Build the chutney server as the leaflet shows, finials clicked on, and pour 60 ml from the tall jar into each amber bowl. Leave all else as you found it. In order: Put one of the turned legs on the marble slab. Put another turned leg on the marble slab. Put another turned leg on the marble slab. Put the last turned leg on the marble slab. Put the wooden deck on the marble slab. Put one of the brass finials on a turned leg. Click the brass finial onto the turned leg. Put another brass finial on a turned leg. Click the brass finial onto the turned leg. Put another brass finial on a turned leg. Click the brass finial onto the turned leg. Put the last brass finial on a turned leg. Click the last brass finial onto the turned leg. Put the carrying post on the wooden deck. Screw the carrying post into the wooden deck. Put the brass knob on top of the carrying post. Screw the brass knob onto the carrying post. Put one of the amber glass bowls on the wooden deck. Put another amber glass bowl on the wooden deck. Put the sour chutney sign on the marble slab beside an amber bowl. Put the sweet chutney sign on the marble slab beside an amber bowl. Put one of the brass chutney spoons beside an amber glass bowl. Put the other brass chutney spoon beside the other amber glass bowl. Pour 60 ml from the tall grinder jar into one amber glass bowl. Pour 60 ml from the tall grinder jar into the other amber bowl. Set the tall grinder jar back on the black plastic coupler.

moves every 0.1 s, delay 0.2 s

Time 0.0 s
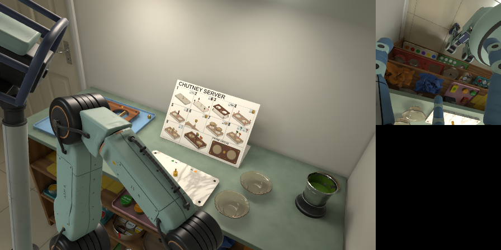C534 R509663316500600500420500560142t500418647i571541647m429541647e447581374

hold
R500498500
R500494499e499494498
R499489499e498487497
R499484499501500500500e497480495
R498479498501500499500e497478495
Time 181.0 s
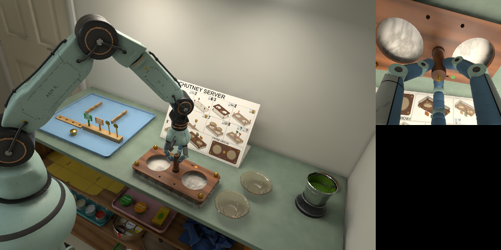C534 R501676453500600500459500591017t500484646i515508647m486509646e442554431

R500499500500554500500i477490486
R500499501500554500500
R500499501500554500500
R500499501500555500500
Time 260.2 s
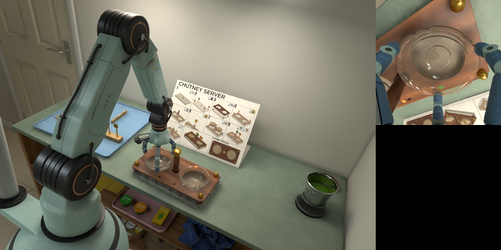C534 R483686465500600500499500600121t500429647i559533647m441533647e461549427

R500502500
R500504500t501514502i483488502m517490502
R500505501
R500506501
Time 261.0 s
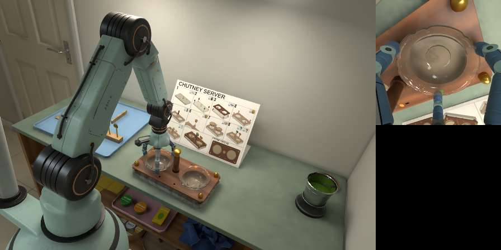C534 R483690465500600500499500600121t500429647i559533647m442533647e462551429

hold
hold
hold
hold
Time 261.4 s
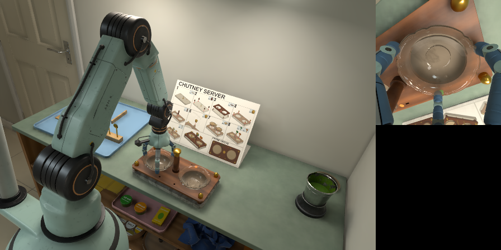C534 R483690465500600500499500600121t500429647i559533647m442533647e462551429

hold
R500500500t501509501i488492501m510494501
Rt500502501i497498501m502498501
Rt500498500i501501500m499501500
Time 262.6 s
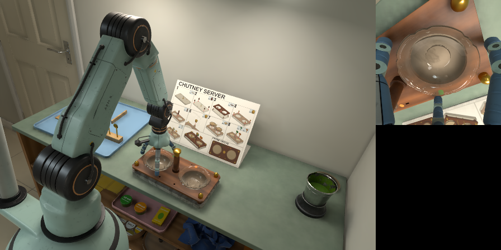C534 R483690465500600500499500600142t500417647i572541647m428541647e462551429

R500490500
R500483500
R500481499
R500484500
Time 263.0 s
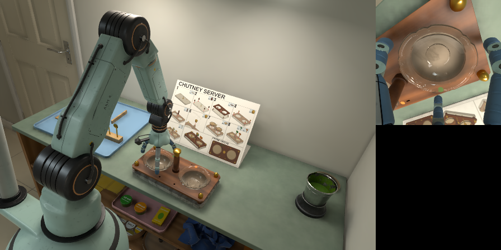C534 R483685465500600500499500600142t500418647i571541646m429541647e461548426

R500491500
R500498500
hold
hold
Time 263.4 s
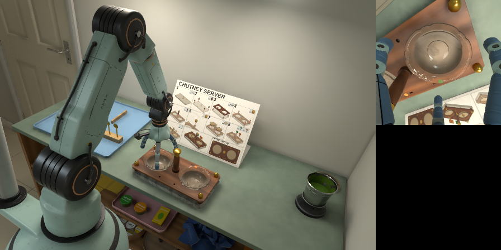C534 R483681465500600500499500600142t500418647i571541646m429541647e460546423

R498497501t500508500i492496500m507496500
R496493503t500512500i489494500m510494500
R491491506t500511500i490494500m510495500
R486491509500501500500t500509500i490495500m509495500
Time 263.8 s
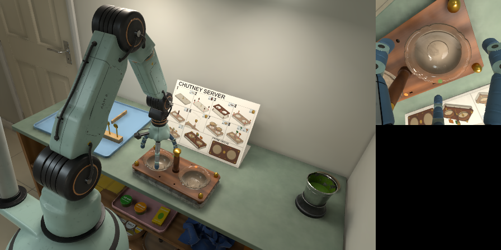C534 R482680466500600500499500600129t500427647i562536647m437536647e459545423

R481491512500502500500t500506500i490494500m509495500
R477491515500503500500t500505500i490494500m509495500
R475492516500504500500t500505500i490494500m509495500
R474494517500504500500t500507500i490494500m509495500
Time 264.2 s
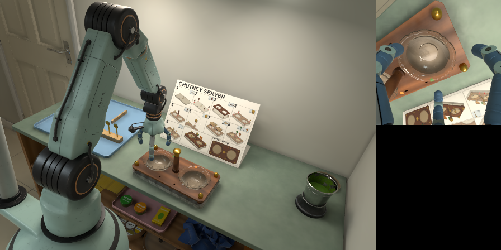C534 R473676472500600500503500600107t500435647i551530647m447530647e454544423

R474495518500504500500t500508500i490494500m509495500
R473495517500504501500t500508500i490494500m509495500
R473495517500504501500t500508500i490494500m510495500
R474496517500504500500t500508500i489494500m510494500
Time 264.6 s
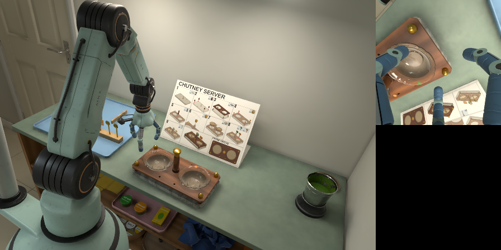C534 R462673480500600500509500600085t500444647i540523647m457525647e449544425

R474496518500504500500t500508500i489494500m510494500
R473497517500504501500t500509500i489494500m511494500
R473497518501504501500t500512500i489494500m511494500
R473497518501504500500t500512500i490494500m511493500
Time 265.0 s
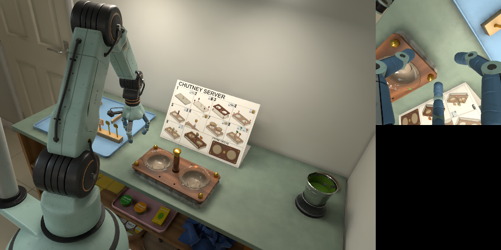C534 R450672488500600500515500599060t500455647i528516647m469518647e444546428

R473498517500504500500t500513500i495497500m510494500
R473498517500504500500t500513499i496497499m506497499
R473498518500504501500t500513499m504498499
R473498518500504501500t500503499i495497498m505497498
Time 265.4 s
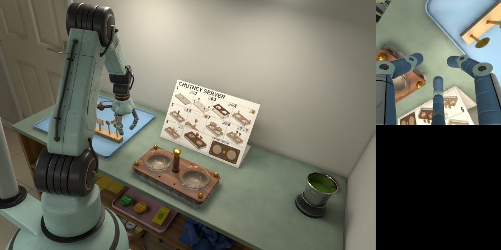C534 R439671495501600500521500598035t500471647i521512647m479512647e439548432

R473498517500504500500t500504498i490495496m510494496
R473499517501504500500t500501500i499500500m501499500
R473499518501504500500t500507499i496498498m505497498
R473499518500504500500t500501501i505503502m495503502
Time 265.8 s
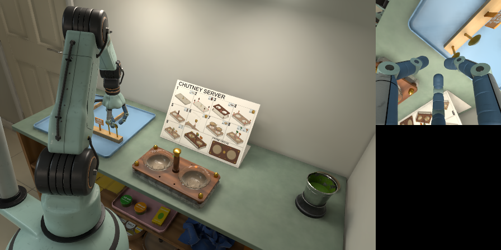C534 R427670503500600500527500596023t500476646i515509645m485509645e433551436

R473500517500504500500i501500500m499500500
R473501517500504501500t500503499i495497498m505497498
R473500518500505501500t500501500i502501501m498501501
R474500517500505500500t500501501i503502502
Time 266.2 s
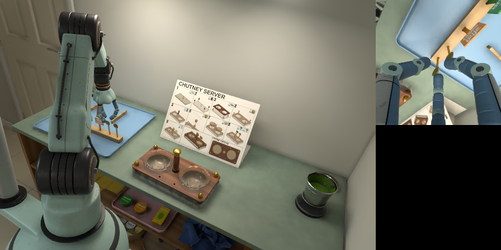C534 R416670511500600499533500594020t500479645i514508644m486508644e428556441

R473501517501504500500
R473502517501504500500m497502501
R474502517500504500500
R474503518500504501500
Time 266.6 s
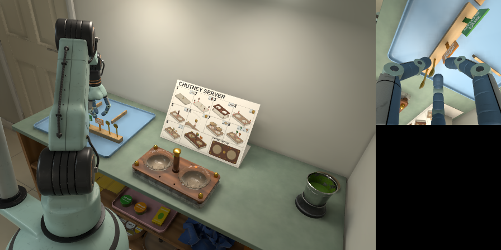C534 R404670519501600500540500592027t500478647i518511647m482510646e422563446

R475505517501503501500
R476506515501502500500
R480506512500502500500
R485507510
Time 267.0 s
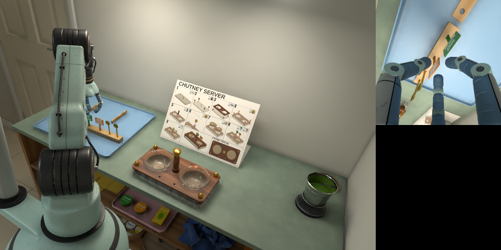C534 R395672526500600500543500590027t500478647i519511647m481511646e416571451

R491507507
R495506503
R498504501
hold
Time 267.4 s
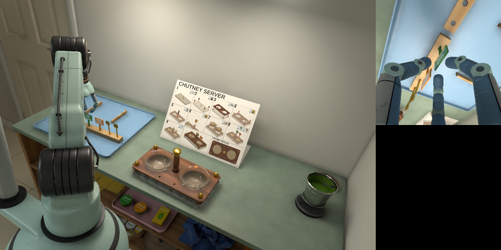C534 R390675529500600500544500590027t500478647i519511647m481511646e413576454

hold
hold
R502504502500501500500
R503510504
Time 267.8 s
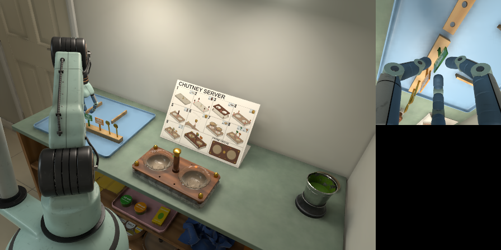C534 R390675529500600500544500590027t500478647i519511647m481511646e413577454

R502514503
R501516502
R500515500
R500512500501500500500
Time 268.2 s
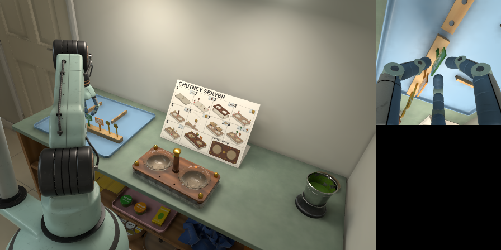C534 R391681530500600500545500589027t500478647i519511647m481511646e413580456

R500507500
hold
hold
hold
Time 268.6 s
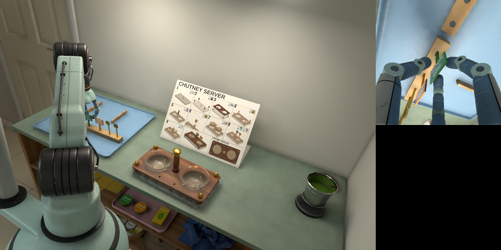C534 R391684530500600500545500589027t500478647i519511647m481511646e413581456

Rt500506500i496498500m504498500
hold
Rt500506500i496497500m504498500
Rt500506500i495497500m504498500
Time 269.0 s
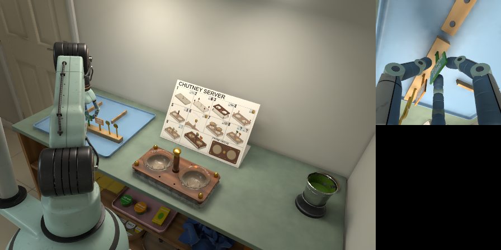C534 R391684530500600500545500589021t500482647i516510647m483510646e413581456

Rt500506500m504498500
Rt500506500i495497500m504498500
Rt500506500i495497500m504497500
Ri495497500m504497500
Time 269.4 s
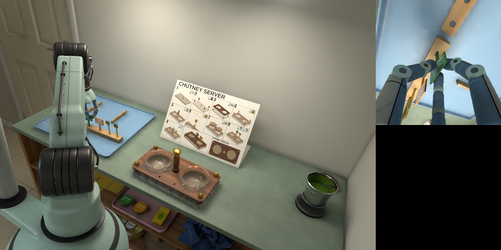C534 R391684530500600500545500589009t500490647i511507647m488508647e413581456

Rt500500499i500500499m504497500
Rm505496500
Ri501500499m506496499
Rt500503499i498498499m502498499
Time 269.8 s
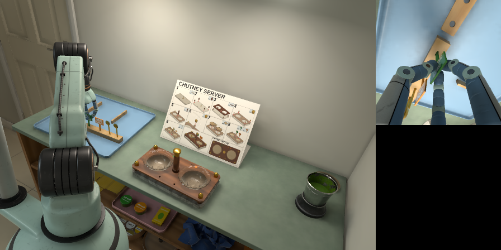C534 R391684530500600500545500589006t500489647i510507647m491506648e413581456

Rt500508496i492494496m506496495
Rt500513494i486491492m511493492
Rt500515492i485490490m514490489
Ri487491491
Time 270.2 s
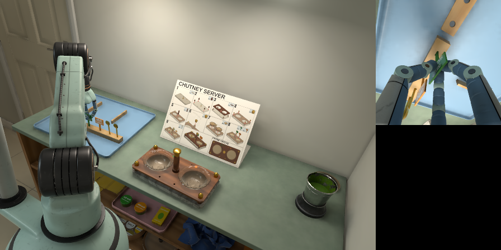C534 R391684530500600500545500589001t500490647i507505645m494505646e413581456

R500496500
R500490500i489490492m512490491
R500485500
R500483500
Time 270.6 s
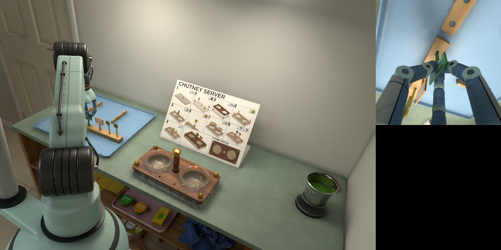C534 R391681530500600500545500589000t500491646i506505645m494505646e413580456

R505482501
R514483503
R528485500
R541487494500501500500
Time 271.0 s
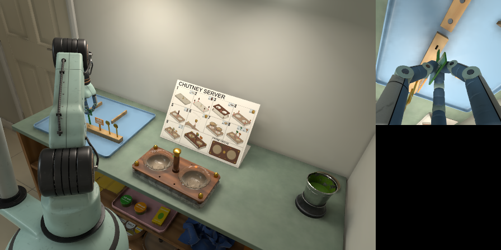C534 R394675531500600500545500589000t500491646i506505645m494505646e415577454

R548489488m511489491
R551491484499501500500
R551493482499501500500
R550495482i490489492
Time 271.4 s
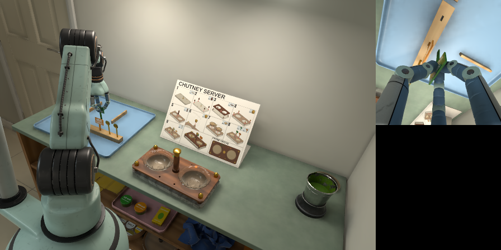C534 R413670526500600500546500589000t500491646i506505645m494505646e425567450

R549495481500501499500
R549496480
R549497479500501500500i487492491m514491490
R549497479499502500500
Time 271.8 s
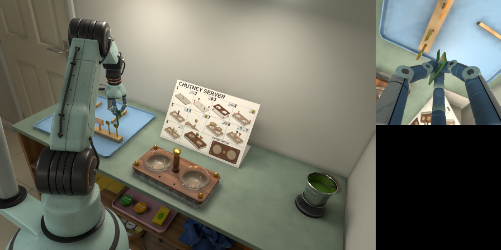C534 R437668516500600501547499588000t500491646i506504645m494504645e436558443

R549497478
R549498478500501499500
R549499477500501499500
R549499476
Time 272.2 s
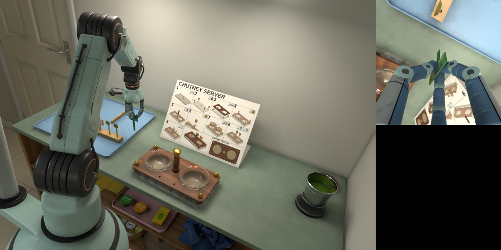C534 R458667505500600501549500587000t500491646i506505645m495505645e445553437

R548500476500501500500
R547500476500502500500
R548500475
R548501473499501499500
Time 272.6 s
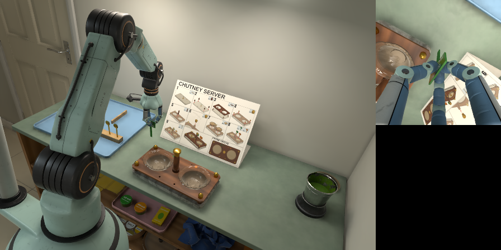C534 R476666496500600501551499586000t500491646i506505645m495505645e454550431

R546502472
R545503471500501500500
R538504472500501500500
R529506473
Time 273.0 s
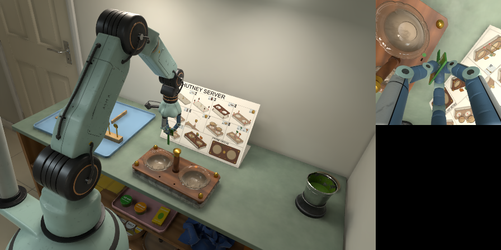C534 R499667481499600501552500585000t500491646i506505645m495505645e463549426

R517508480
R507511490
R501510497
hold
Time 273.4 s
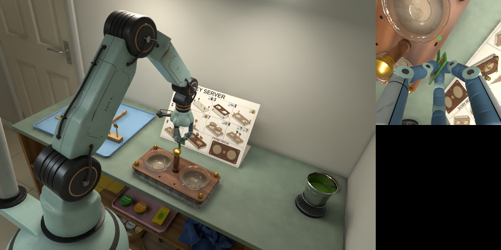C534 R505671474500600501552500585000t500491646i506505645m495505645e467549423

hold
hold
R499501500
R497502499
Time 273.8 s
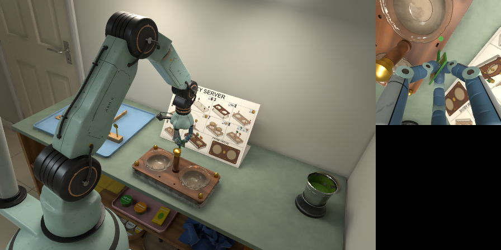C534 R505672474500600500552500585000t500491646i506505645m495505645e467549423

R495502499
R495502498
R495503498500499500500
R495503498
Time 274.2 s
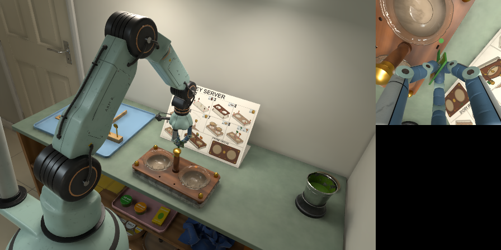C534 R503673474500600500552500585000t500491646i506505645m495505645e467549424

R497502499
R499502500
R500503500
R500504500
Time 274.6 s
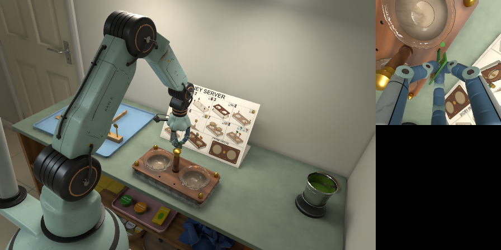C534 R502674473500600500551500586000t500491646i506505645m495505645e466549424

R500505500
R500506500
R501506500499500501500
R501506501
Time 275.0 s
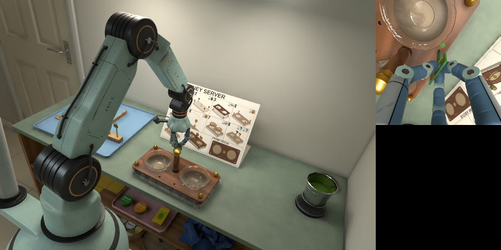C534 R502676473500600500551500586000t500491646i506505645m495505645e467550425

R502506502498500502500
R501505502498500502500
R501505501498500502500
R501505500
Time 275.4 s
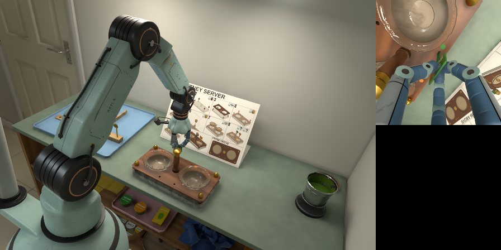C534 R502679474497600497551504586000t500491646i506505645m495505645e469553427

R501506500
R500506500
R499506500
R499506500
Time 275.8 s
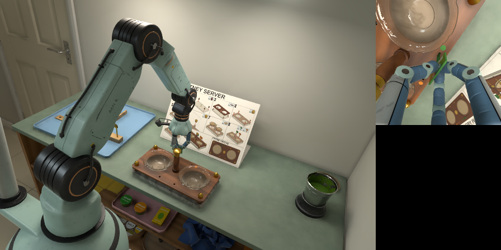C534 R502681474496600497551505586000t500491646i506505645m495505645e470554428

R500506500
R500505500
R500504500
R500503500
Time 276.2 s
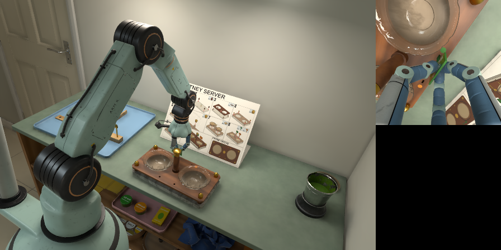C534 R502683474496600497551505586000t500491646i506505645m495505645e471556429

R500500500
hold
hold
hold
